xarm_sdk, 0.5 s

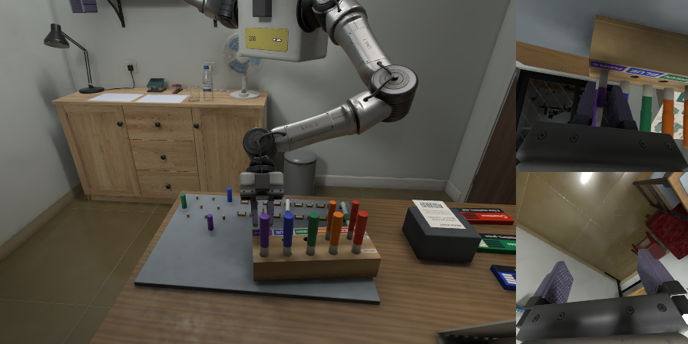R 565 -312 1305, 0 0 -100, 0 100 0, 94. L 541 431 888, 48 52 -70, -73 68 0, 21. Camera 911 791 1279, -62 -63 -47, -71 70 0
right.set_servo_cartesian([565.4, -312.5, 1305.4, -180.0, 0.0, -180.0])
right.set_gripper_position(850)
left.set_servo_cartesian([541.4, 431.2, 888.3, -180.0, 45.3, -132.8])
left.set_gripper_position(191)

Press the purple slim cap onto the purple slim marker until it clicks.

right.set_servo_cartesian([565.3, -312.6, 1305.4, -180.0, 0.0, -179.9])
left.set_servo_cartesian([527.2, 392.4, 901.2, -180.1, 37.7, -132.5])
